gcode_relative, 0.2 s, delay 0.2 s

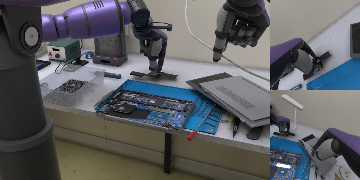R 626 -287 237, 2 30 -95, 98 -21 -5, 0, tips 23 71 217, 30 92 219, 11 79 110, -18 75 98, -39 73 89. L 864 22 46, 1 0 -100, -100 -1 -1, 21, tips 26 -49 218, 26 -116 219, 12 -76 113, -17 -71 101, -38 -72 92. Camera -357 -435 577, 81 38 -44, 41 -91 -3

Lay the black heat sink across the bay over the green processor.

T2 G91 G1 X0.0 Y0.0 Z0.0 A0.0 B0.0 C0.0 S6.6
T2 M100 (middle) 0.0 -0.6 -1.0
T2 M100 (ring) 0.4 -1.5 -1.2
